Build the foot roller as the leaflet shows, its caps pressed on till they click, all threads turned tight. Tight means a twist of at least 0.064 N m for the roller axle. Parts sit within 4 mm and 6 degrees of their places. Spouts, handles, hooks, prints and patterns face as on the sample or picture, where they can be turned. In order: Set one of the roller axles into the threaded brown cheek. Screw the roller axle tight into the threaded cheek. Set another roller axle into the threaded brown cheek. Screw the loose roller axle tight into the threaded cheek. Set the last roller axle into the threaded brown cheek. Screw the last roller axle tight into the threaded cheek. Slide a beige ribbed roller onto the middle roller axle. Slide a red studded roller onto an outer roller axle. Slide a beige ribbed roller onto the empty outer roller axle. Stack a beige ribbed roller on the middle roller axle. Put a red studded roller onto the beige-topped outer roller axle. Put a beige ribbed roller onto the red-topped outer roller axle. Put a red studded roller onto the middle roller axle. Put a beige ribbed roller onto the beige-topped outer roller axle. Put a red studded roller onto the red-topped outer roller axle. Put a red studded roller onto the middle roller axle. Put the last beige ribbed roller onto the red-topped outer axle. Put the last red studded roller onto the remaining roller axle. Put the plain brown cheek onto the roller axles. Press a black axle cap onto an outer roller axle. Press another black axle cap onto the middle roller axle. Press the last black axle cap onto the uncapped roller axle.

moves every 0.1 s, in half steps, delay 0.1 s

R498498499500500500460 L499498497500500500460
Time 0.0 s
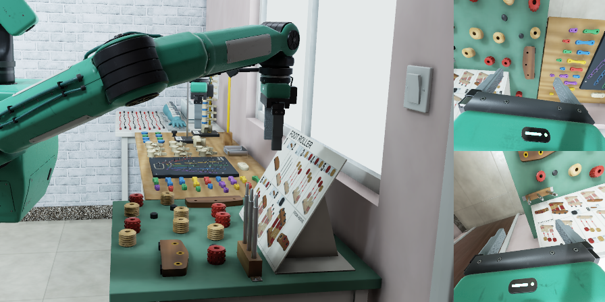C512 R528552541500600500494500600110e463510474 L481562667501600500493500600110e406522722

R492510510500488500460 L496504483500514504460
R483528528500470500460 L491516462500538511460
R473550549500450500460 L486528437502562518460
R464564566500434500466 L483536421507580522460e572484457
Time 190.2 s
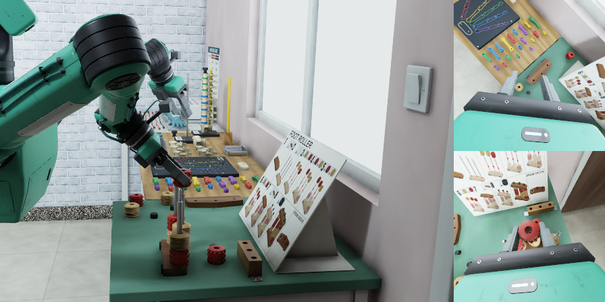C512 R481579559571569511515500401042e457504469 L469555671538582543576499435051e394514723

R498584499e539554526
R498576499e535554522
R496558499e526542516
R496532499
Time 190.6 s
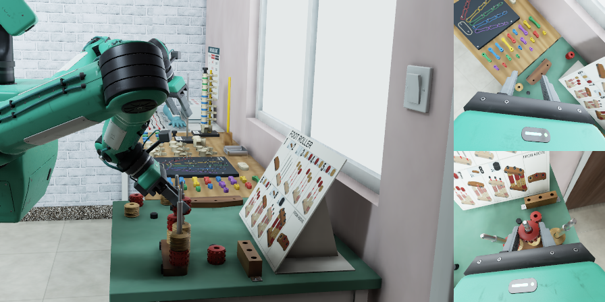C512 R481596559571569511515500401042e465514475 L469555671538582543576499435051e394514723

R498514499
hold
R496498499500500500510
R496498499500500500509
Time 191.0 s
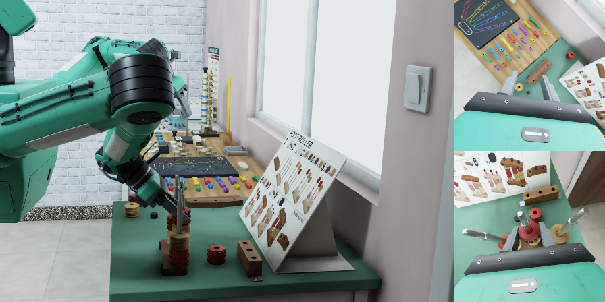C512 R481601559571569511515500401042e467518476 L469555671538582543576499435051e394514723

hold
R499498497
hold
hold
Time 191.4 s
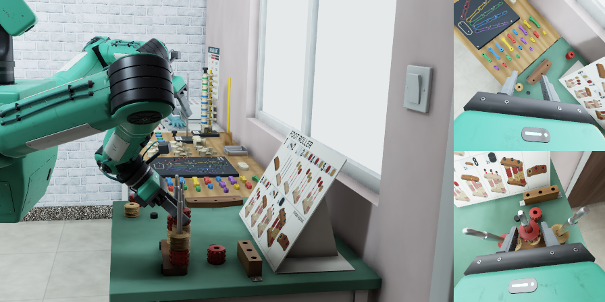C512 R481600559571569511515500401051e467518476 L469555671538582543576499435051e394514723

hold
R498474499
R498446499e479460483
R498418499e466444476
R498406499e459440472
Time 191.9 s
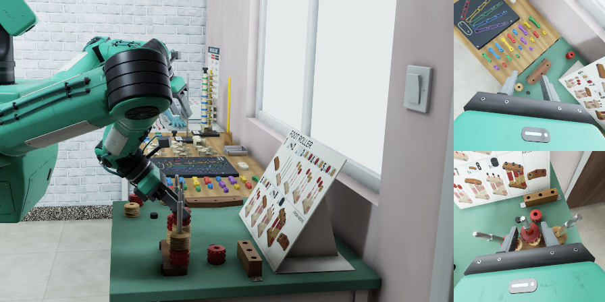C512 R481595559571569511515500401051e465514475 L469555671538582543576499435051e394514723

R494402504500498500500e456440475
R488408515499496502500e462446488
R474428539499488504500e478456513
R460452566498482506517e495464541
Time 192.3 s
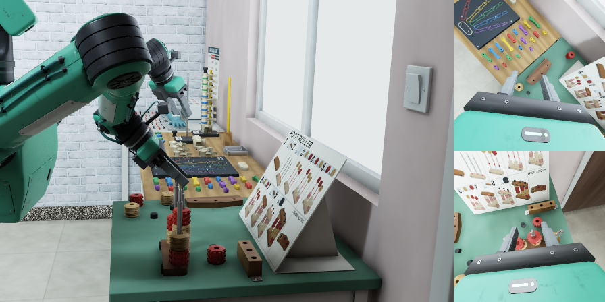C512 R480576561571570512516500401051e456502470 L468555671538582543576499435051e394514723

R449482583498478506500e513476567
R444506590500476506500e523490580
R444534590500476506500e534506590
R446552586498476506500e538520596
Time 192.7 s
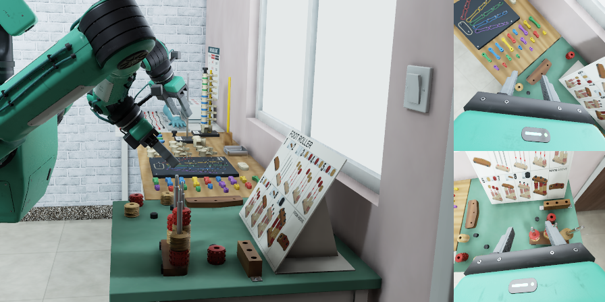C512 R472570574566572519528500404068e457496483 L469555671538582543576499435051e394514723

R447560583498476506500e538530598
R445560582497476507500e533534598
R444562584497476507500e529538599
R444562584498476506500e524544599
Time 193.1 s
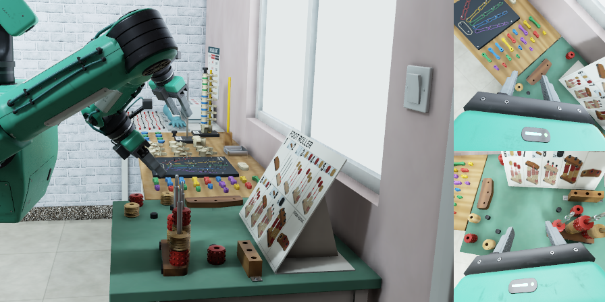C512 R459583595558576530546500411068e464501504 L469555671538582543576499435051e394514723

R445562582498476506500e516544598
R446560580498476506500e512546592
R445562582498476506500e505548594
R445562582496478505500e501550592
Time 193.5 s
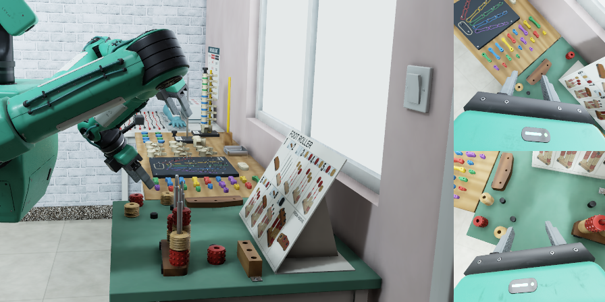C512 R448596613549579537561500420068e468509525 L469555671538582543576499435051e395514723

R448558579496478505500e494548588
R451554573496480505500e492546576
R463538552499484504500e489534556
R475524531499490502500
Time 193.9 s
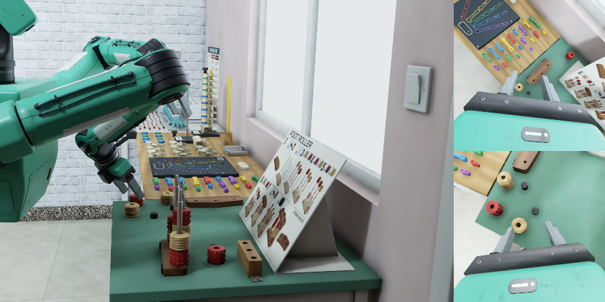C512 R438609630540582541572499431068e467519544 L469555671538582543576499435051e395513723

R489508511
hold
hold
hold
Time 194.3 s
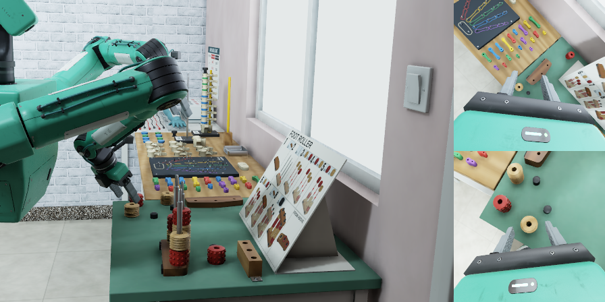C512 R434612634537583542575500434068e465522549 L469555671538582543576499435051e395513723

hold
R504514506
R510532514499498502500e510546506
R511544515e519572501
R512544513e520582497
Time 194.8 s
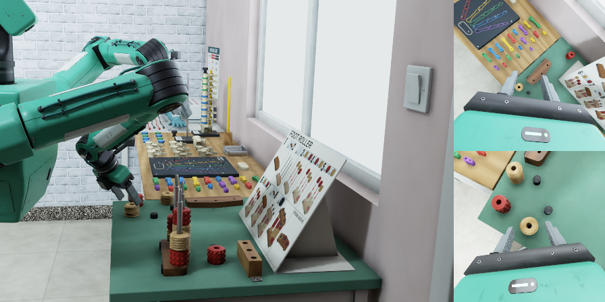C512 R435616635537583542575500434068e466526549 L468555671538582543576499435051e395514723

R507534509e513568499
R503520503e510548495
R498508499
hold
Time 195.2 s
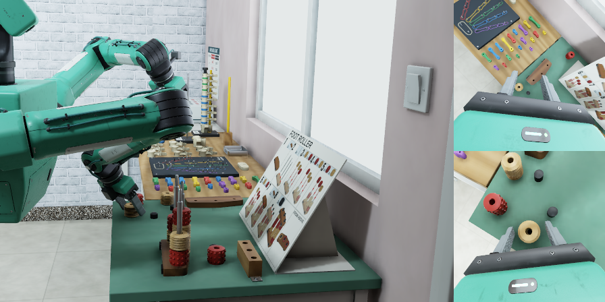C512 R437623638536583542576500435068e470539548 L469555671538582543576499435051e395514723

hold
R500498500500500500460
R498498499500500500460
R499498497502502501460
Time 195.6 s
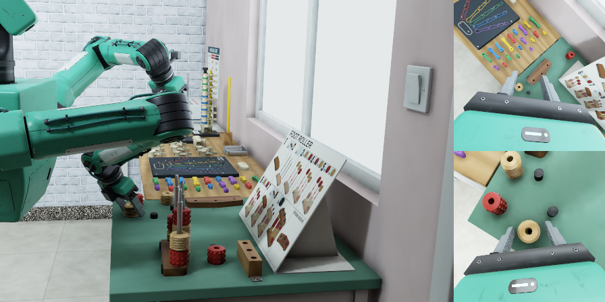C512 R437624638536583542576500435064e470540548 L469555671538582543576499435051e395513723

R499498497503500499460
R499498497501500498490
R498498499500500500490
R498498499500500500490
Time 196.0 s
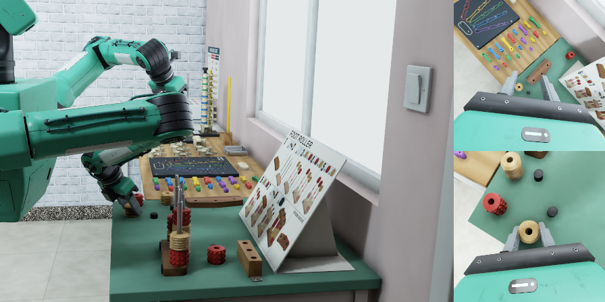C512 R438624638536583543576500435041e470540548 L469555671538582543576499435051e395513723

R499498497500500500500
hold
hold
R498498499
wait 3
R497480490
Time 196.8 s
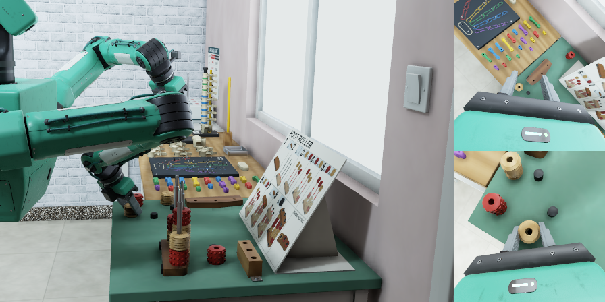C512 R437624638536583542576500434041e470540548 L469555671538582543576499435051e395513723

R500462478
R505448453
R510444429500498500500e513452432
R515444410501496498500e515446410
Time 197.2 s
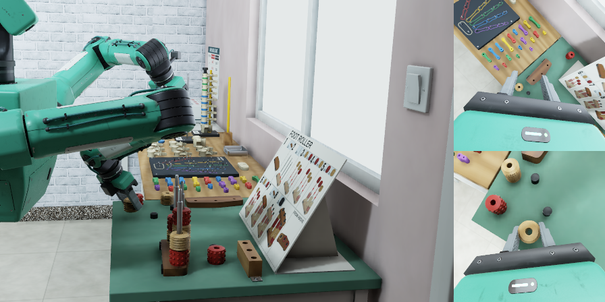C512 R438617633536583542576500435041e471536543 L469555671538582543576499435051e395513723

R518446402498494499500e515450394
R520448396498494499500e511456382
R520450398500496500500e502456377
R520450398500496500500e492456370
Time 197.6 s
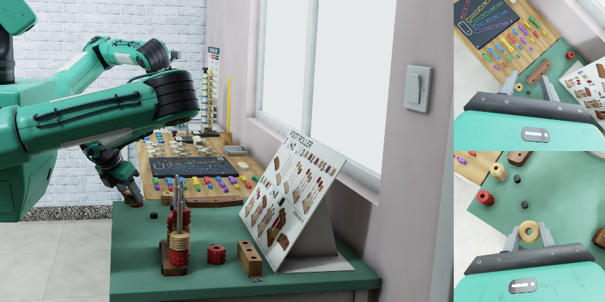C512 R442606614535583544578500437041e474525522 L469555671538582543576499435051e395513723

R520450398500496500500e482458362
R526448399498494499500e471462356
R533448401e459466349
R542450407499496502500e445470348
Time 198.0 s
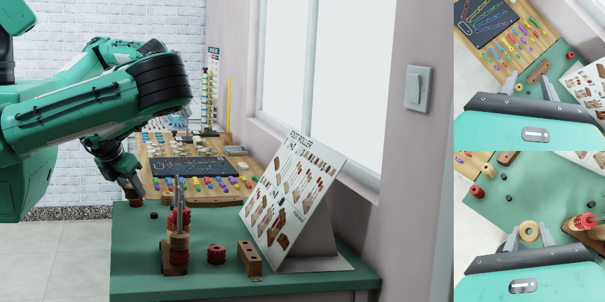C512 R447596593534583545580500440041e471517493 L469555671538582543576499435051e394514723

R551450410500496500500
R557448413500494500500
R556450414498494499500
R558448415e420508384
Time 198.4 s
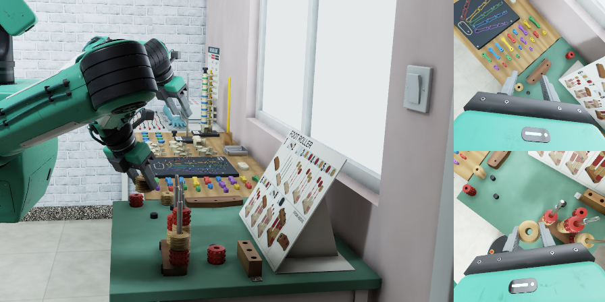C512 R455586576532583546582500442041e458513462 L469555671538582543576499435051e394514723

R556448414500496500500e419514398
R556450416500494500500
R551456423
R539468444498496499500
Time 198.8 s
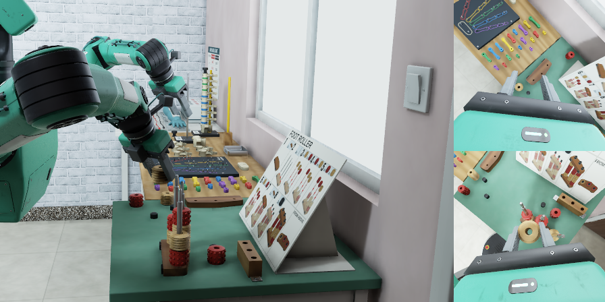C512 R469575557530583548584501446041e441516439 L469555671538582543576499435051e394514723

R523478468
R509490486
hold
R498498499
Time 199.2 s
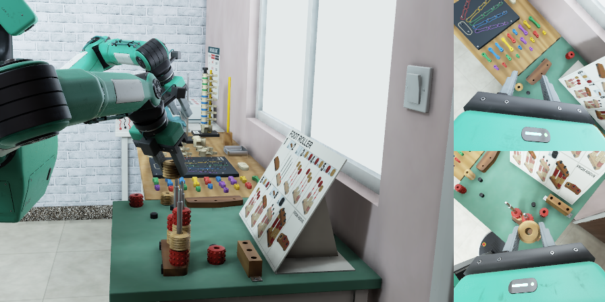C512 R475570548529583548585500447041e435520433 L469555670538582543576499435051e394514723

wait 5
R497500501
hold
hold
hold
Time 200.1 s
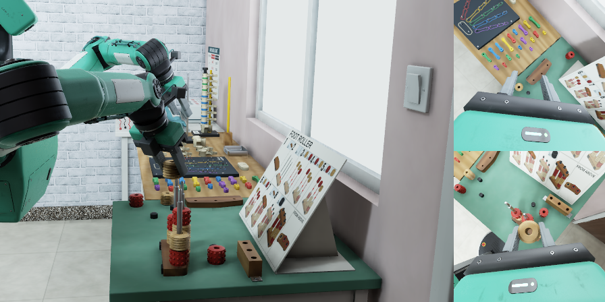C512 R475570549530583547585500447041e435519433 L469555670538582543576499435051e394514723

R508504490
R517512483
R520518482
R516520487
R507526492
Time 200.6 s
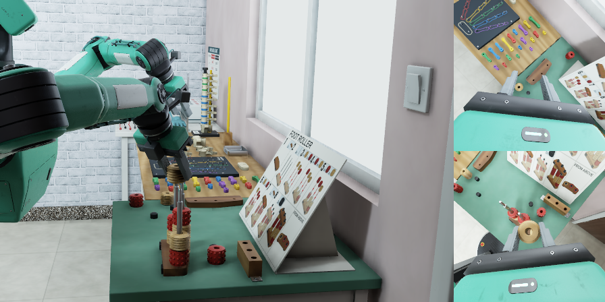C512 R478572546529583547585500447041e435522431 L469555670538582543576499435051e394514723

R501534498e504508500
R498548499e509514504
R498560499e512518502
R498576499
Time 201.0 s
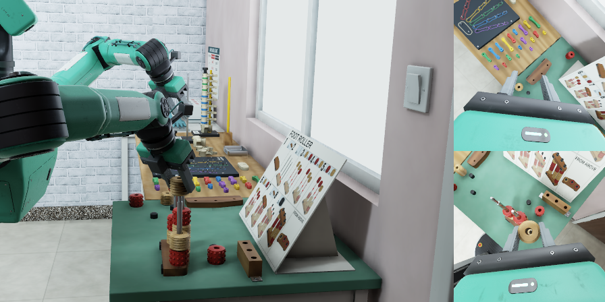C512 R480580545530583547585500447041e435524431 L469555670538582543576499435051e394514723

R497584501
R497574501
R496556500
R497530501
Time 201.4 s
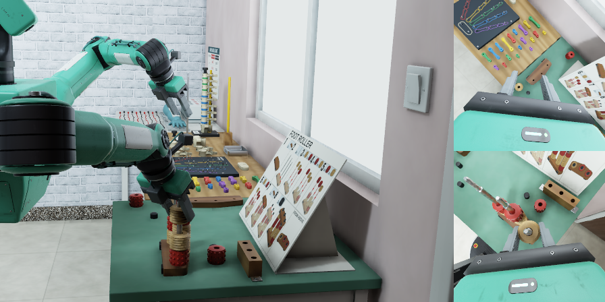C512 R480596545529583547585500447041e439531432 L469555670538582543576500435051e394514723

R497514501
hold
R498500499500500500510
R498498499500500500508
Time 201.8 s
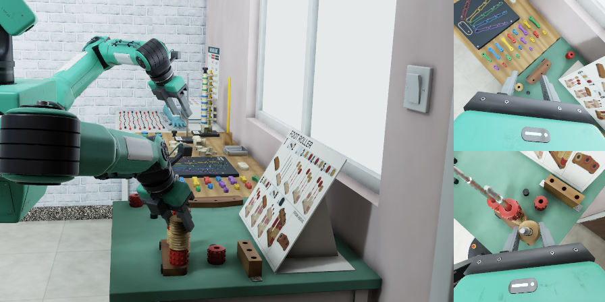C512 R480601545530583547585500447041e440534432 L469555670538582543576499435051e394514723

hold
hold
hold
hold
R492480488e486490492 L520514499500508500517
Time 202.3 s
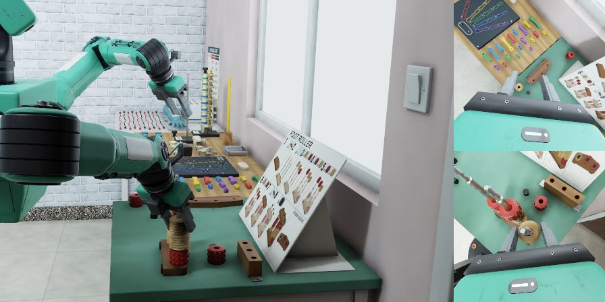C512 R480601545529583547585500447049e440534432 L469555670538582543576499435051e394514723

R486462475500502500500e466486476 L544530497503518499500
R481448454500508500500e443490463 L563546498503526497500
R478444434500514500500e422500451 L576554497504530495500
R481446416500522500500e404512442 L583558495504532495500
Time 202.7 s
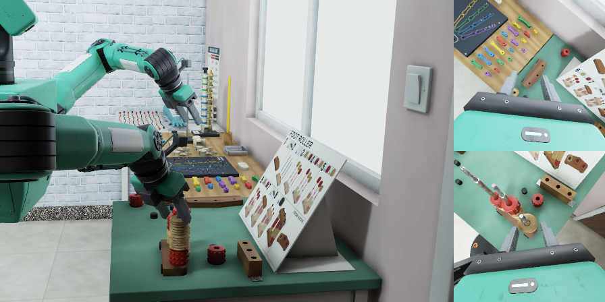C512 R477594540531583547584500445049e433532427 L477561670543581540568500427052e397516723

R483450404500528500500 L586560494504534495500
R485454400500532500500 L585560496503534493500
R484454397500534500500 L587560497503534493500e533544504
R484454395500534500500 L584560498502534494500e534542500
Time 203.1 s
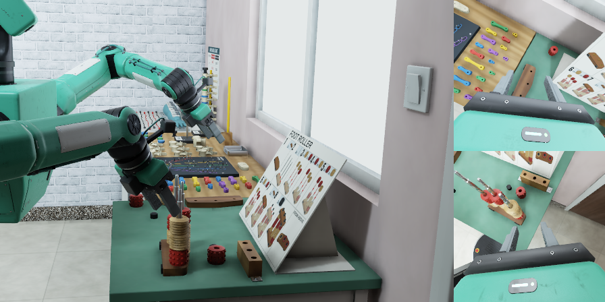C512 R474583519540583540570500429049e412537416 L497575669555578530547500412068e404520722

R484456395499534502500 L584560498500534494500e534532494
R485456394497536501500 L585560496501534492500e536524490
R484454395498536499500 L586560494501534492500e539522487
R485456398498534499500 L585560496501534492500
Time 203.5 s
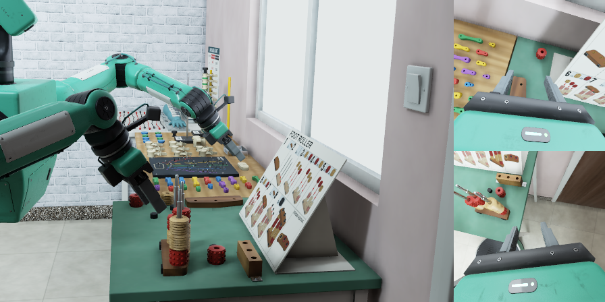C512 R471573497548583528550500414049e391549410 L515588669564575516525500403068e411527722

R486458407499530502500 L583560495500534494500
R489468429499524502500 L583560495500534494500
R493480457498514499500 L583558495500534494500
R497490480498508499500 L581558497498532493500e550542476
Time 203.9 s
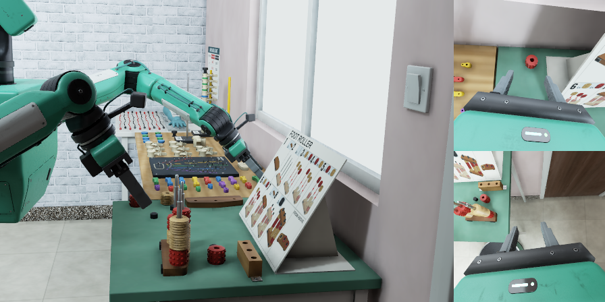C512 R468567481552583520534501406049e380558409 L531599668568573503504500400068e420532718

L574552496498530493500e545542477
L555538497498522493500
R498498499 L532520500500514496500
L513508499
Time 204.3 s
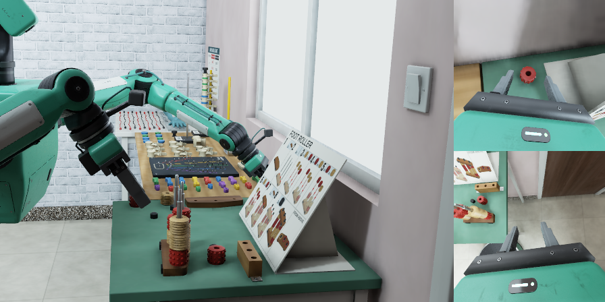C512 R468566479553583518531500405049e379559409 L547611667570570487483500402068e429539713

hold
hold
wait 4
L497498503
hold
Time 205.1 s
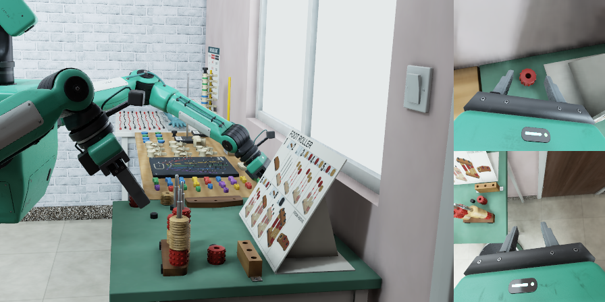C512 R468566478553583517531500405049e379559409 L548611667570570486481500402068e431540712

hold
hold
L509514499
L516530498501502498500
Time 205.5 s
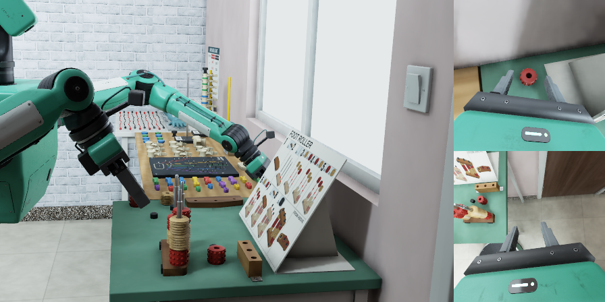C512 R468566478553583517531500405049e379559409 L548611667570570486481500402068e430540713

L519542496
L516542498
L511532498
L504520500
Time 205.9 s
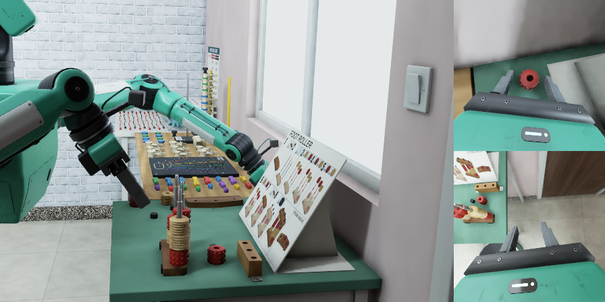C512 R468566478553583517531500405049e379559409 L552619666571569486480500402068e435544710

hold
hold
hold
L500498500500500500460
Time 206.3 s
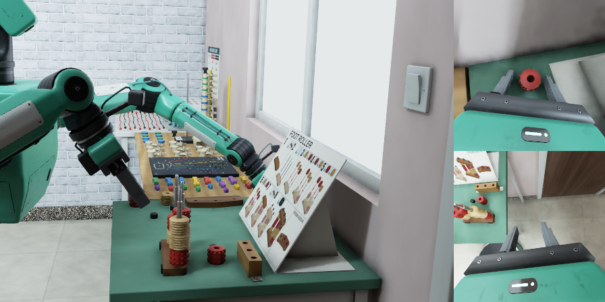C512 R468566478553583517531500405049e379559409 L553622666571569486480500402068e436545709

L500498500500500500460
L498498499500500500460
L496498500500500500460
L497498501498500499490
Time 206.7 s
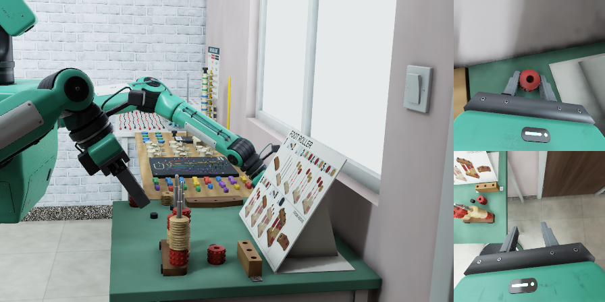C512 R468566478553583517531500405049e379559409 L553622666571569486480500402041e436545709

L497498501498500499490
L498500499500500500490
hold
hold
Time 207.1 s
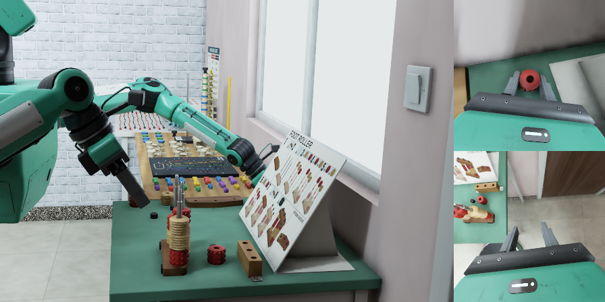C512 R468566478553583517531500405049e379559409 L553622666571569486480500402041e436546709

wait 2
L489482500
L475466497
L449454493500502500500
L424454486500506500500
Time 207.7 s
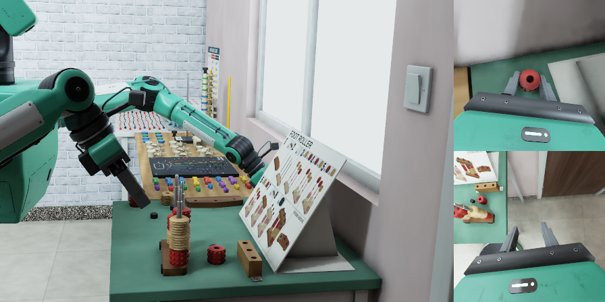C512 R468566478553583517531500405049e379559409 L551619666571569486480500402041e434544711

L404458483500510500500e431480546
L396462475500512500500e427484545
L400464466498512499500e434488537
L408462454499512502500
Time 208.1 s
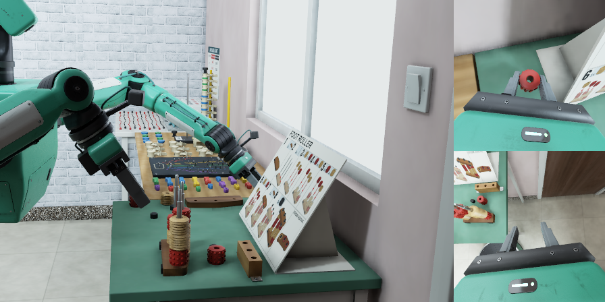C512 R468566478553583518531500405049e379559409 L533610662570569482475501403041e420540720

L427460434499512502500
L442458416500514500500
L453456405500514500500
L456454402500514500500
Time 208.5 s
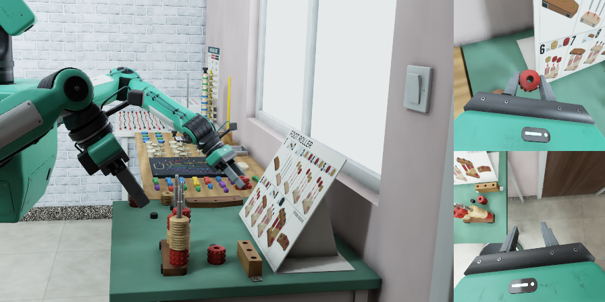C512 R468566478553583517531500405049e379559409 L517602650568569476466500406041e413538723

L458454398500514500500
L457454400500514500500
L457454400497514501500e540468468
L455456399497514501500e541462466
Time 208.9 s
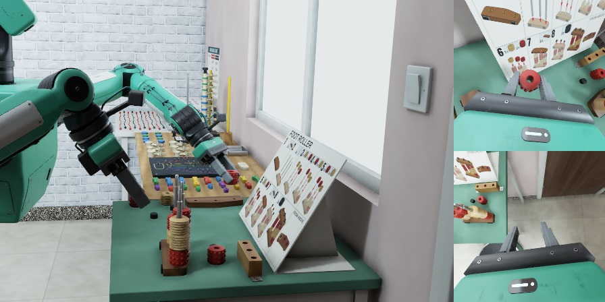C512 R468566478553583517531500405049e379559409 L508593629565569470457501410041e419534719

L457454400500514500500
L457454400500514500500
L456454402500514500500
L456456402498514499500
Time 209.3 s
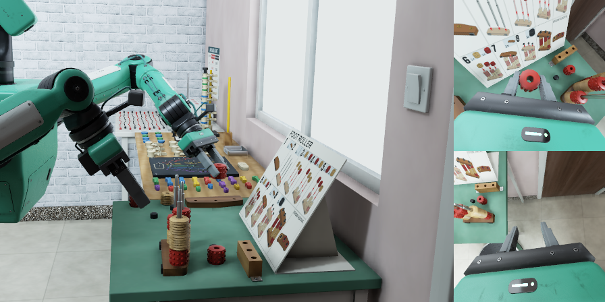C512 R468566478553583517531500405049e379559409 L499584608562570463449500414041e428526711

L456454402498514499500
L456454402500514500500
L458456407500514500500e540454434
L461460412500514500500e534458438
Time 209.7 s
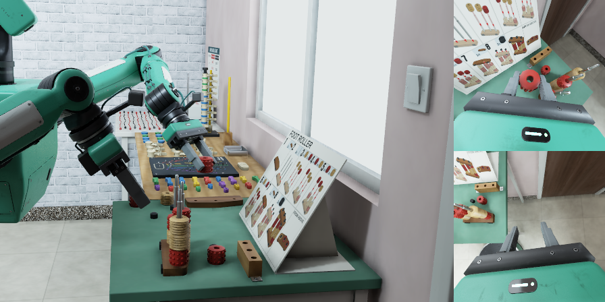C512 R468566478553583517531500405049e379559409 L490575587558570457440500420041e438518699

L470468437498510499500e523470451
L481480461498506499500
L490490486
L494496498
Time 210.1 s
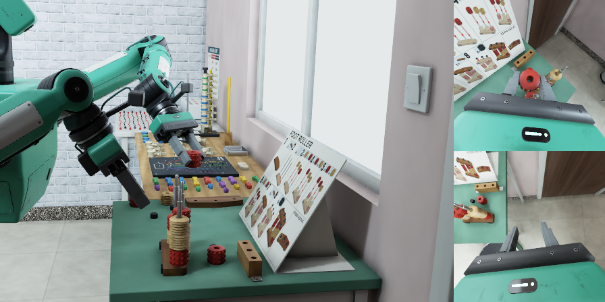C512 R468566478553583518531500405049e379559409 L484569573554569453435500424041e443511689

L497498501
hold
hold
hold
